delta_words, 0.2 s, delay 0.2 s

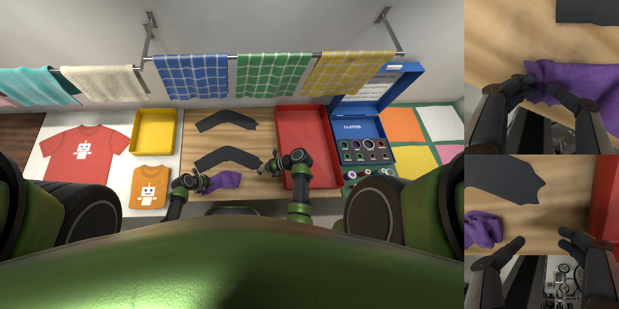R 180 913 252, -14 99 0, 99 14 0, 52, tips 0 -35 145, 12 34 146, -12 34 146. L -154 1000 195, -4 100 -1, 90 4 44, 12, tips 0 13 142, 12 -16 144, -12 -16 144. Base. Head 0 69. Camera 1016, 0 93 36, 100 0 0

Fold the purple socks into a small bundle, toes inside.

R right 0 open 1t500500500 L right 4 down 3 away 2 tipaway 0 open 14t500507503i500495502m500495502 B500500500 E501499
